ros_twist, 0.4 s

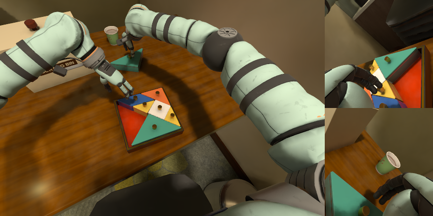R 728 -56 82, -1 0 -100, 96 26 -1, 40, tips 12 13 105, 18 65 106, 3 66 106. L 480 18 124, 0 -2 -100, 59 81 -1, 53, tips 13 -6 105, 18 -72 105, 3 -72 106. Base. Head -16 49. Camera 173 -21 523, 47 -19 -86, -28 -96 6

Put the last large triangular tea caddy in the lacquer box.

right_twist: {linear: {x: 0.006, y: 0.008, z: -0.003}, angular: {x: -0.01, y: 0.00, z: -0.02}}
right_gripper: {position: 0.040}
right_thumb: {thumb_x: 0.000, thumb_y: 0.000, thumb_z: 0.000}
right_index: {index_x: 0.000, index_y: 0.000, index_z: 0.000}
right_middle: {middle_x: 0.000, middle_y: 0.000, middle_z: 0.000}
left_twist: {linear: {x: 0.068, y: 0.190, z: 0.008}, angular: {x: 0.03, y: 0.00, z: 0.63}}
left_gripper: {position: 0.055}
left_thumb: {thumb_x: 0.000, thumb_y: 0.000, thumb_z: 0.000}
left_index: {index_x: 0.000, index_y: 0.000, index_z: 0.000}
left_middle: {middle_x: 0.000, middle_y: 0.000, middle_z: 0.000}
cmd_vel: {linear: {x: 0.000, y: 0.000}, angular: {z: 0.000}}
head: {pan: 0.00, tilt: 0.00}
